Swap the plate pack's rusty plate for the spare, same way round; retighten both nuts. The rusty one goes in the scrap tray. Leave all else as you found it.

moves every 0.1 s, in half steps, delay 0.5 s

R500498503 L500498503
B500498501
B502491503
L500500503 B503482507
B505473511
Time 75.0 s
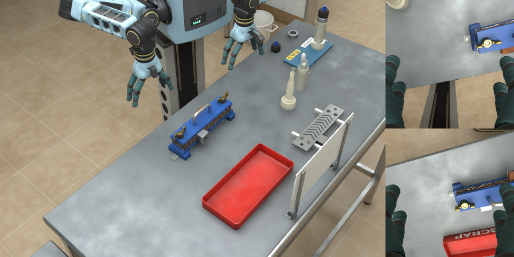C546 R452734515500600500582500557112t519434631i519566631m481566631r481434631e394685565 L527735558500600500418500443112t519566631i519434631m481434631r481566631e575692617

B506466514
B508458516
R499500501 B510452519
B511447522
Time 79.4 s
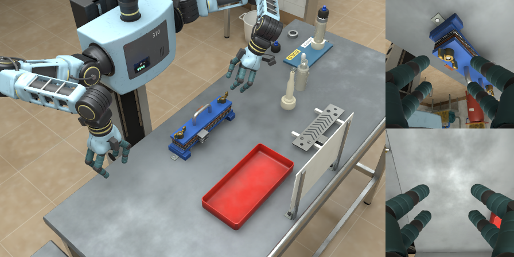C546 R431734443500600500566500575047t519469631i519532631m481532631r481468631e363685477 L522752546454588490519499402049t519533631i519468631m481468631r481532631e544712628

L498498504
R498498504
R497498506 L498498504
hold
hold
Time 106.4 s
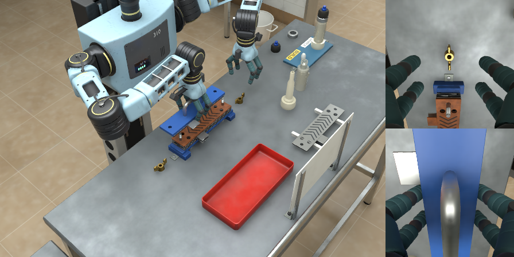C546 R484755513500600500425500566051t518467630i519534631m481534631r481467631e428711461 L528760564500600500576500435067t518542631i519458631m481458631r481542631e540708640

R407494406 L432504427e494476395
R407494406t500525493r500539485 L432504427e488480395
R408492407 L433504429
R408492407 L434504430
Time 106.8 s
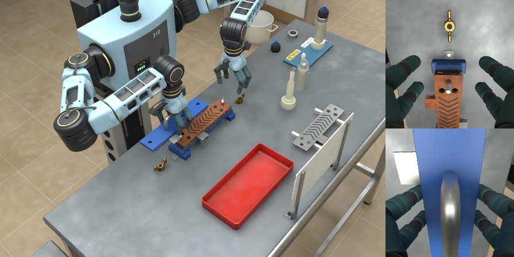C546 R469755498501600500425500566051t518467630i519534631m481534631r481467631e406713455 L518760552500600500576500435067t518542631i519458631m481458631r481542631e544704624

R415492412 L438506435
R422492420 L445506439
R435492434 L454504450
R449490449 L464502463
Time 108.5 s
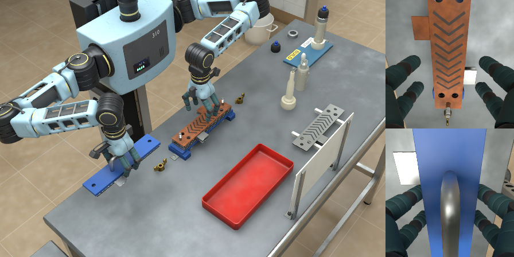C546 R434756460500600500425500566051t518467630i519534631m481534631r481467631e360717468 L492762522500600500576500435067t518542631i519458631m481458631r481542631e537699584

hold
hold
L500518506
L498536507
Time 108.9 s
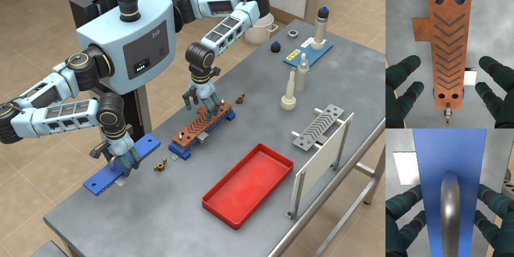C546 R434756460500600500425500566051t518467630i519534631m481534631r481467631e360717468 L492762523500600500576500435067t518542631i519458631m481458631r481542631e537699585

L498558507500502500500
L498566504
L500560506
L500546506499500499500
L500528506
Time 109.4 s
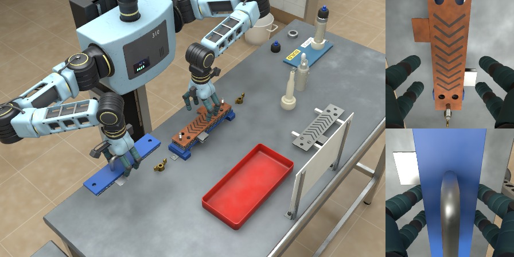C546 R434756461500600500425500566051t518467630i519534631m481534631r481467631e360717468 L492764523500600500576500435067t518542631i519458631m481458631r481542631e537700585

hold
hold
Lt500494500i500505500m500506500r500494500
Lt500488500i500511500m500512500r500488500
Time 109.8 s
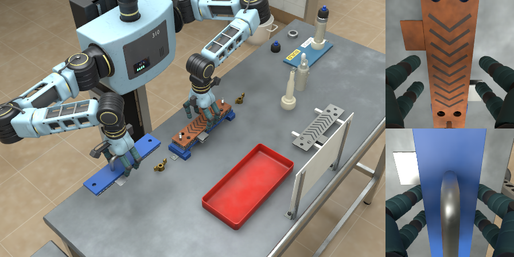C546 R434756461500600500425500566051t518467630i519534631m481534631r481467631e360717468 L492774523500600500575500434067t518542631i519458631m481458631r481542631e538704583

Lt500493500i500507500m500507500r500493500
Lt500495499i500508499m500508499r500492499
Lt500490498i500517497m500517497r500484497
Lt500483497i500526494m500527494r500474494
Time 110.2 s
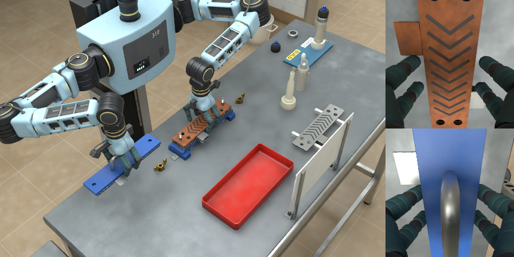C546 R434756461500600500425500566051t518467630i519534631m481534631r481467631e360717468 L492776523500600500575500434067t518541631i519458631m481458631r481542631e538705583

Li500526493m500527493
Lt500483497r500474494
hold
L498494504
L498486504
L498470504
L501454504
L501442504
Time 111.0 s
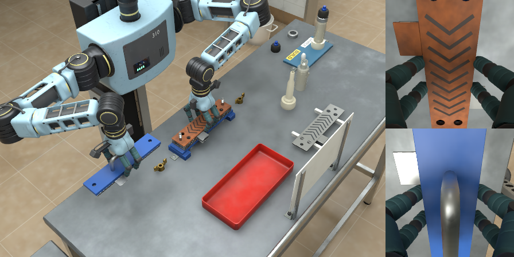C546 R434756461500600500425500566051t518467630i519534631m481534631r481467631e360717468 L492776523500600500575500434052t518534631i519465631m481466631r481534631e538705583

L498432504
L498432504
L504436502
L531452496500496500500e501480516
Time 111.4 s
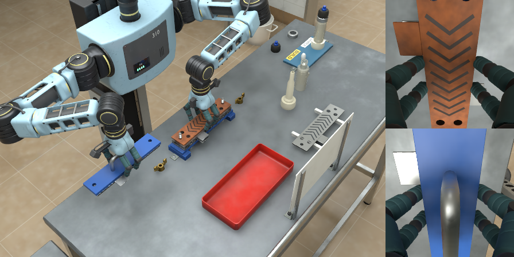C546 R434756461500600500425500566051t518467630i519534631m481534631r481467631e360717468 L492773523501600500575500434052t518534631i519465631m481466631r481534631e538703583

L567468488500494500500
L603484480500490500500
L627492474500486500500
L640496470500484500500
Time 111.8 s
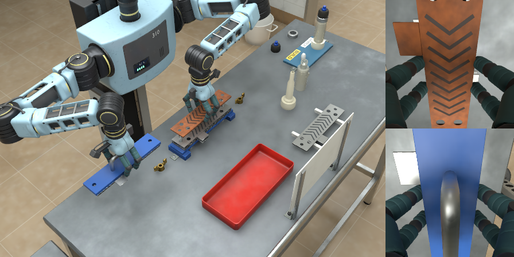C546 R434756461500600500425500566051t518467630i519534631m481534631r481467631e360717468 L492762523501600500575499434052t518534631i519465631m481466631r481534631e537699585

L645498469499484499500
L647498469499484499500
L647498469499484499500
L642498472499486499500
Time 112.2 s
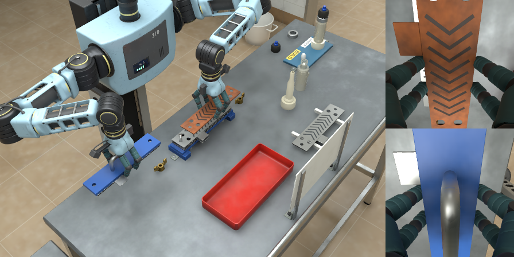C546 R434756461500600500425500566051t518467630i519534631m481534631r481467631e360717468 L503758520500600500578500437052t518534631i519465631m481466631r481534631e538698588

L633498474499486499500
L610498479497488497500
L583498484
L550498493499494496500
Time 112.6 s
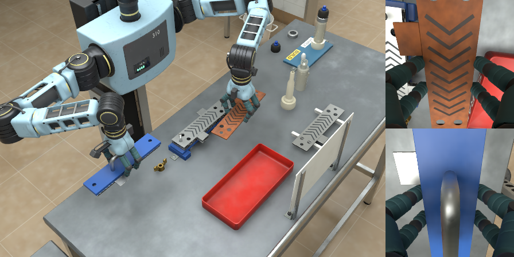C546 R434756461500600500425500566051t518467630i519534631m481534631r481467631e360717468 L526758515499600500583501444052t518534631i519465631m481466631r481534631e540701591

L526498498
hold
hold
hold
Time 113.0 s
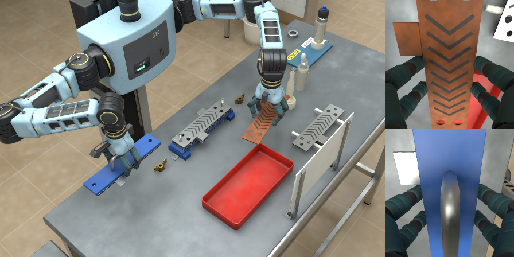C546 R435756461500600500425500566051t518467630i519534631m481534631r481467631e360717468 L546758510499600500587501450052t518534631i519465631m481466631r481534631e540704587

hold
B502497495
B508489481
B515478463
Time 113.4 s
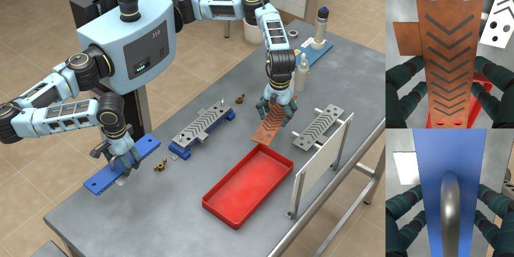C546 R434756461500600500425500566051t518467630i519534631m481534631r481467631e360717468 L551758509500600500588500452052t518534631i519465631m481466631r481534631e539704585

B520469448
B522466442
B521468446
B517476459
Rt500525494r500540484 B509487478
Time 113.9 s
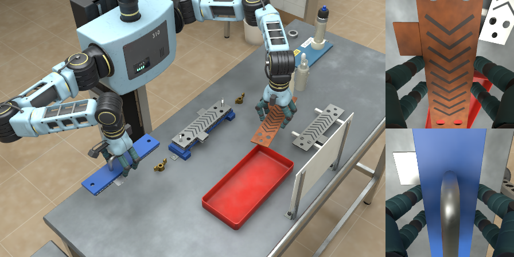C546 R432755460500600500426500567051t518467630i519534631m481534631r481467631e357717467 L550758505501600499587499450052t518534631i519465631m481466631r481534631e539704581

hold
hold
hold
hold
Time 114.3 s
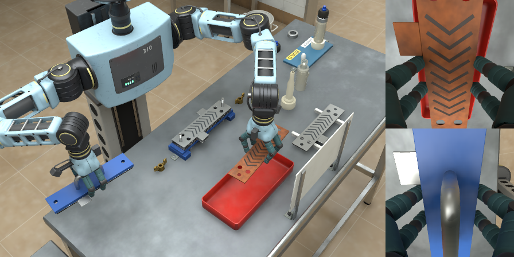C546 R407757440500600501439499579051t518467630i519534631m481534631r481467631e334717463 L531759465501600501577500436052t518534631i519465631m481466631r481534631e534704542

hold
R496492498
hold
hold
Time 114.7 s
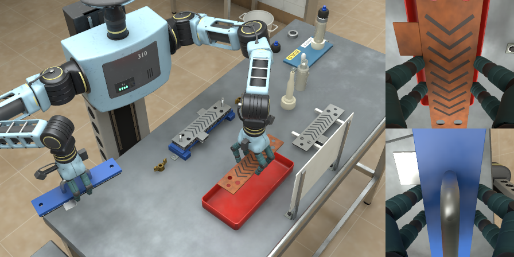C546 R405756441500600500440500580051t518467630i519534631m481534631r481467631e333717463 L530758463501600500576499434052t518534631i519465631m481466631r481534631e534704540

hold
hold
hold
hold
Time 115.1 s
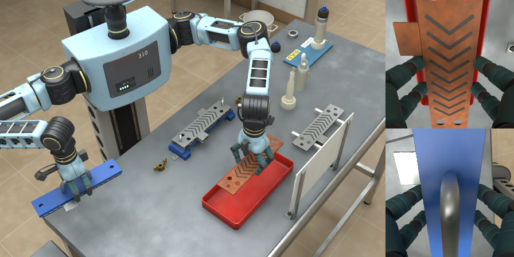C546 R404756440500600501441500580051t518467631i519534631m481534631r481467631e333717463 L529758462501600500575499434052t518534631i519465631m481466631r481534631e533704539

hold
L498514504
L497536503
L493566498
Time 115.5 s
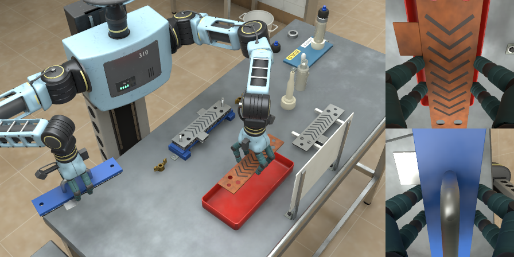C546 R405756440500600500440500580051t518467631i519534631m481534631r481467631e333717463 L529758462501600500576499434052t518534631i519465631m481466631r481534631e533704540

L490586495
L492594497499500501500
L493592501
L496582504
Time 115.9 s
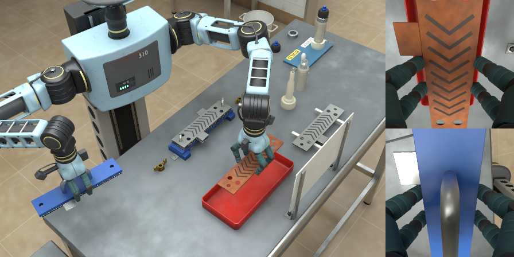C546 R404756440500600500440500580051t518467631i519534631m481534631r481467631e333717463 L529759462501600500575499434052t518534631i519465631m481466631r481534631e533705539

L498570504
L498552504
L500538503500500500500t500488498i500519496m500520496r500481496
Lt500496499i500507499m500507499r500493499
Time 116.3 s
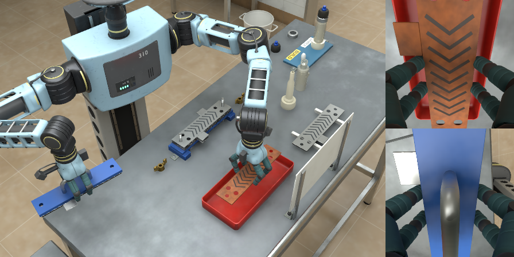C546 R404756440500600500440500580051t518467631i519534631m481534631r481467631e333717463 L528773461500600500575500434052t518534631i519465631m481466631r481534631e533712538

L500510506t500501500i500499500m500499500r500501500
Lt500503500i500497500m500497500r500503500
Lt500505500i500495500m500495500r500505500
hold
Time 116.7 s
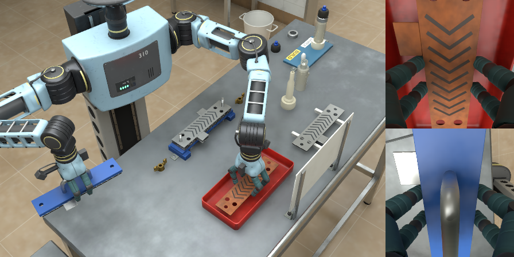C546 R405756440500600500440500580051t518467631i519534631m481534631r481467631e333717463 L527784461500600500575500434052t518534631i519465631m481466631r481534631e533716537

Li500498500
Lm500499500
hold
hold
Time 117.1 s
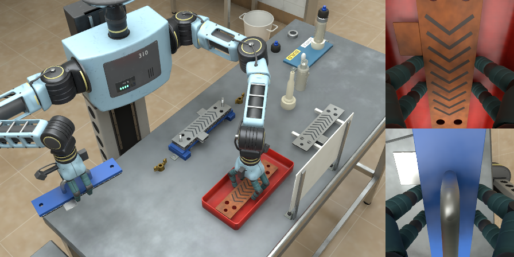C546 R404756440500600500440500580051t518467631i519534631m481534631r481467631e333717463 L527787461500600500575500434056t518536631i519463631m481463631r481536631e533717537

L501478504
L501454504
L501420504
L505398509
L532400536
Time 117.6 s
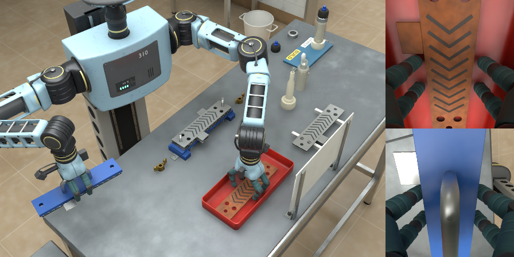C546 R404756440500600500440500580051t518467631i519534631m481534631r481467631e333717463 L527787461500600500575500434063t518540630i519460631m481460631r481540631e533717537

L563416564t500501501i500499500r500501500
L594448595
L612474612
L621490620
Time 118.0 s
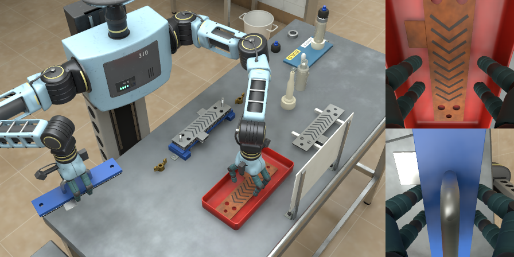C546 R405756440500600500440500580051t518467631i519534631m481534631r481467631e333717463 L527777461500600500576500434063t518540630i519460631m481460631r481540631e534713538

L624498623t500501500i500499500m500499500r500501500e537500604
L624500623
L622500624r500501500
L622500624m500499500
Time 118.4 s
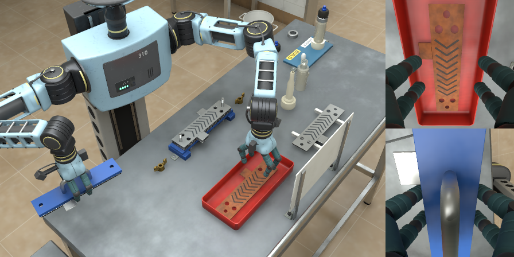C546 R404756440500600500440500580051t518467631i519534631m481534631r481467631e333717463 L537766470500600499576499434064t518541631i519460631m481460631r481540631e538709546

L622502624i500499500m500499500r500501500
L624502623
L623502621m500499500
L614512615
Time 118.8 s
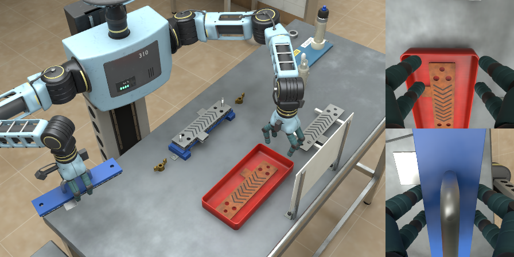C546 R404756440500600500440500580051t518467631i519534631m481534631r481467631e333717463 L559766491500600499575500434066t518541631i519459631m481460631r481541631e546709568

L600524601
L570542572
L539550540
L515540516
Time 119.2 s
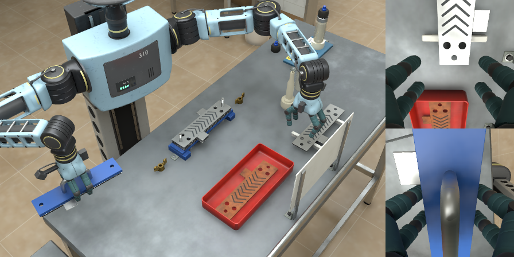C546 R405756440500600500440500580051t518467631i519534631m481534631r481467631e333717463 L577766508499600499575500434066t518541631i519459631m481459631r481541631e547711578

hold
L498508504
hold
hold
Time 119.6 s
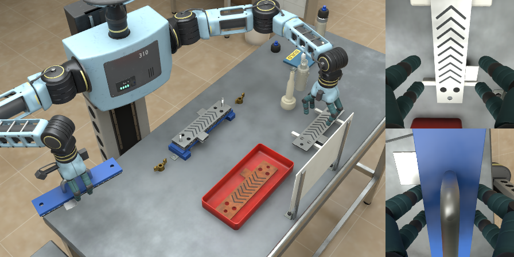C546 R405756440500600500440500580051t518467631i519534631m481534631r481467631e333717463 L592770523499600499575500434066t518541631i519459631m481459631r481541631e547713585

hold
hold
hold
Rt500524494 L499500501
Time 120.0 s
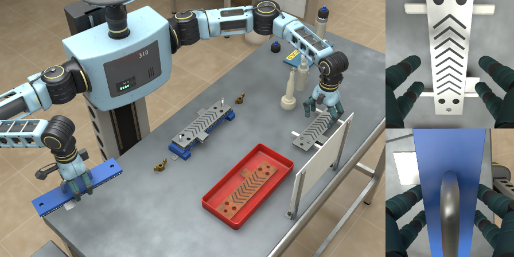C546 R405756440500600500440500580051t518467631i519534631m481534631r481467631e333717463 L593774524500600500575500434066t518541631i519459631m481459631r481541631e547715586

Le499492496
L499500501
hold
hold
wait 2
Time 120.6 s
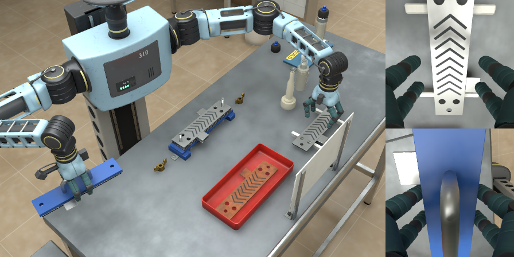C546 R405756440500600500440500580051t518467630i519534631m481534631r481467631e333717463 L593775524500600500575500434066t518541631i519459631m481459631r481541631e547715586

L498512504
L498528504
L500542506
L501548504
L501544504
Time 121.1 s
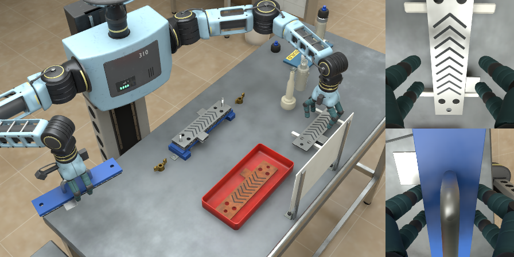C546 R405756440500600500440500580051t518467630i519534631m481534631r481467631e333717463 L593775523500600500575500434066t518541631i519459631m481459631r481541631e547714586

L500534503t500495500i500506500m500506500r500494500
L498522504t500499500i500503500m500503500r500497500
Lt500493499i500512499m500512499r500488499
Lt500495500i500505500m500505500r500495500
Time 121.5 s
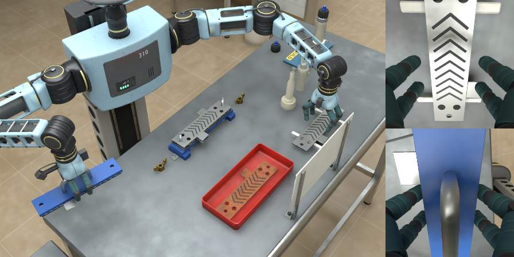C546 R405756440500600500440500580051t518467630i519534631m481534631r481467631e333717463 L593779523500600500575500434066t518541631i519459631m481459631r481541631e548715585

Lt500495500i500505500m500505500r500495500
Lt500496500i500506500m500506500r500493500
Lt500490498i500518497m500518497r500482497
Lt500483496i500527493m500527493r500473493
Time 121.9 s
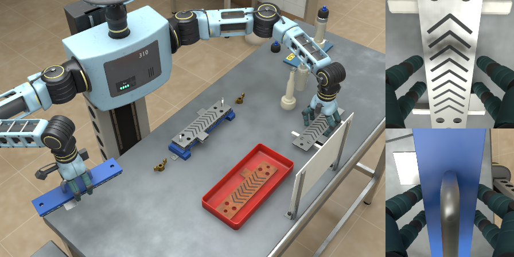C546 R405756440500600500440500580051t518467630i519534631m481534631r481467631e333717463 L593785524500600500575500434061t518539631i519462631m481462631r481538631e548717585

Lt500482496i500529492m500529492r500471492
hold
L500498503r500472493
L500494503
L500488503
L500472503
L498454504
L498428504
L497406503500502500500
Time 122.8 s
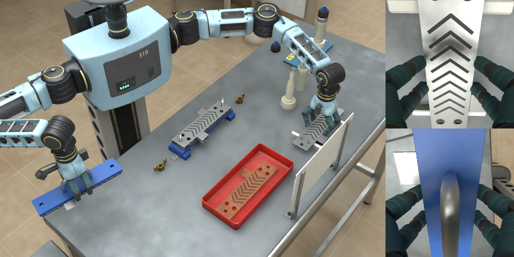C546 R405756440500600500440500580051t518467630i519534631m481534631r481467631e333717463 L593785524500600500575500434052t518534631i519466631m481466631r481534631e548717585

L486386499500510500500
L471382494500522500500
L444408486500544500500
L419442479500564500500
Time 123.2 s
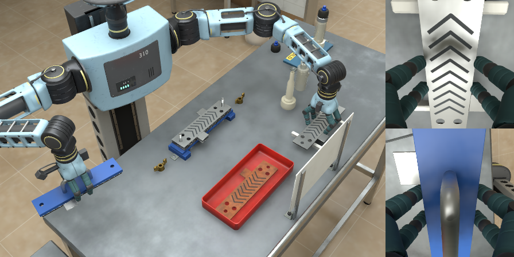C546 R405756440500600500440500580051t518467630i519534631m481534631r481467631e333717463 L593780524500600500576500434052t518534631i519466631m481466631r481534631e548715586

L401472474500580500500
L394488472500586500500e498494510
L390496470501590501500e498494504
L388500472501590501500e499492501
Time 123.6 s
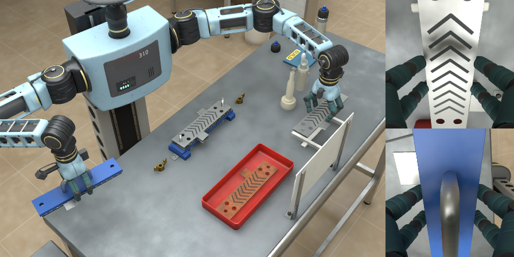C546 R405756440500600500440500580051t518467630i519534631m481534631r481467631e333717463 L591765523500600500573500431052t518534631i519466631m481466631r481534631e547712587

L388500472500590503500
L390500470500590503500
L388500469500590503500
L388500469500590503500
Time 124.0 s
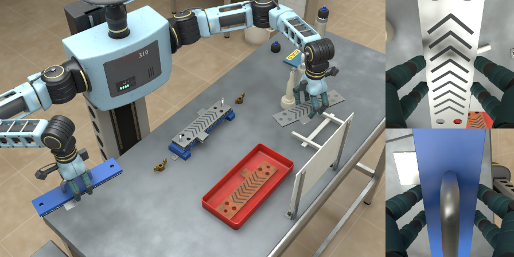C546 R405756440500600500440500580051t518467630i519534631m481534631r481467631e333717463 L576758518501600500536499407052t518534631i519466631m481466631r481534631e547710590

L387500470500590503500
L388500472499590501500
L388498472499590501500
L388500472499590501500e498486448
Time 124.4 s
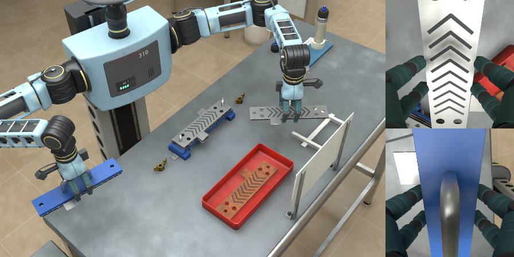C546 R405756440500600500440500580051t518467630i519534631m481534631r481467631e333717463 L558758513501600500487500401052t518534631i519466631m481466631r481534631e547709588

L390500470501590501500e499484445
L390500470501590501500e496486436
L390498470500588503500e492486432
L390498470500588503500
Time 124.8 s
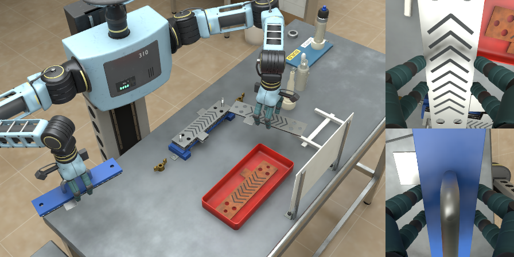C546 R405756440500600500440500580051t518467630i519534631m481534631r481467631e333717463 L540758507501600500441500419052t518534631i519466631m481466631r481534631e547708583

L390500473499588501500
L391500472499590501500
L391500472499590501500
L391500472500590503500
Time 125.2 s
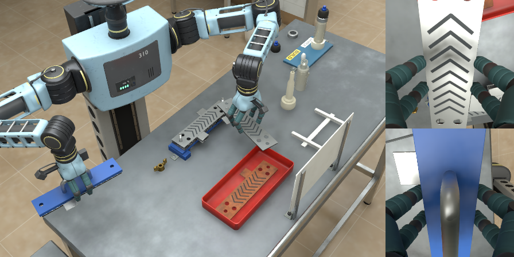C546 R405756440500600500440500580051t518467630i519534631m481534631r481467631e333717463 L525758503501600500412501452052t518534631i519466631m481466631r481534631e547706576

L391498472500588503500
L391498472501588501500e459490413
L397498475499582501500
L406498477499576501500
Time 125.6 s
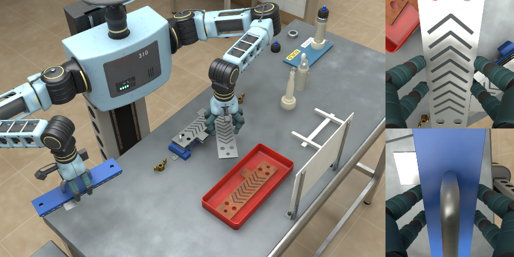C546 R404756440500600500440500580051t518467630i519534631m481534631r481467631e333717463 L505758496501600500400501505052t518534631i519466631m481466631r481534631e544704561

L422498482499562501500
L440498487499550501500
L462498494499532501500
hold
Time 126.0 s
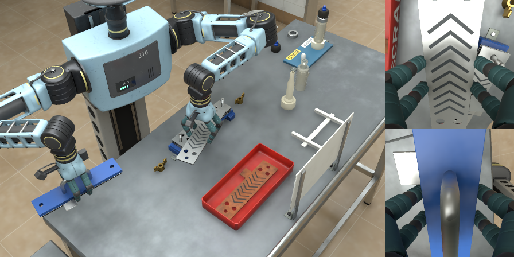C546 R405756440500600500440500580051t518467630i519534631m481534631r481467631e333717463 L490758492500600500412500547052t518534631i519466631m481466631r481534631e540704550

hold
hold
hold
hold
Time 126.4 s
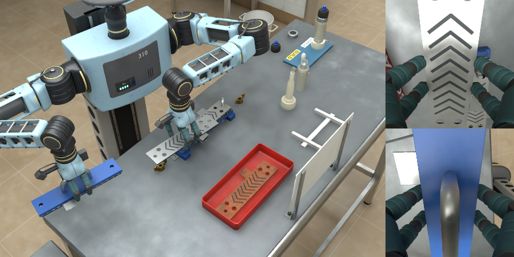C546 R404756440500600500440500580051t518467630i519534631m481534631r481467631e333717463 L476758488501600500436500577052t518534631i519466631m481466631r481534631e533703540

hold
hold
L503498506
hold
